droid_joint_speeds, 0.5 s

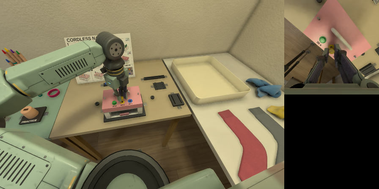R joints -61 106 72 125 67 94 -105, 587 -37 144, 0 0 -100, 60 -80 0, 15. Torso joints 619. Base. Camera 231 -25 546, 63 -21 -75, -31 -95 0

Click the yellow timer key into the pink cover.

[0.00, -0.02, 0.04, 0.03, 0.03, -0.03, -0.03, 1.00, 0.000, 0.000, 0.000, 0.000]
